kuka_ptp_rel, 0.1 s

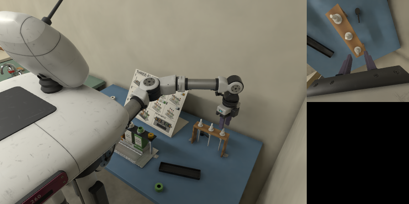R joints -6 106 92 69 74 94 45, 780 -298 193, 0 1 -100, 95 -31 -1, 36. Torso joints 627. Base. Camera -49 -482 852, 67 49 -56, 59 -81 -1

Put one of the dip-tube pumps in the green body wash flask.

PTP_REL {A1 -0.54, A2 -0.60, A3 0.11, A4 1.11, A5 0.35, A6 -1.07, A7 -0.47}
